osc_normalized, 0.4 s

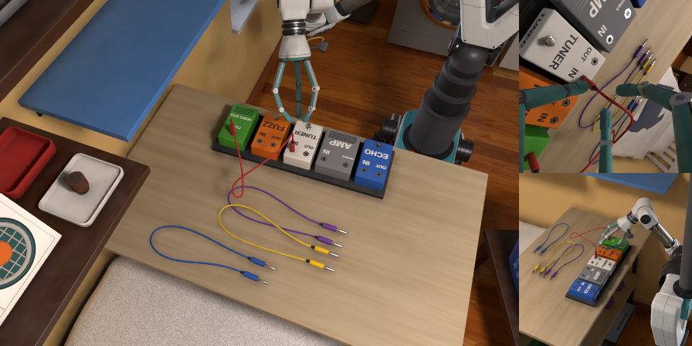R 500 -404 942, 59 29 -76, 76 13 64, 36, tips 0 -31 200, 18 11 201, -17 11 200. Base. Camera 1217 -200 1842, -49 -22 -84, -37 93 -2

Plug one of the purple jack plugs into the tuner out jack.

[0.072, 0.194, 0.143, 0.471, 0.406, -0.386, 0.61, 0.000, 0.035, 0.000, -0.001, 0.000, -0.006, 0.000, 0.000, 0.000, 0.000, 0.000, 0.000]
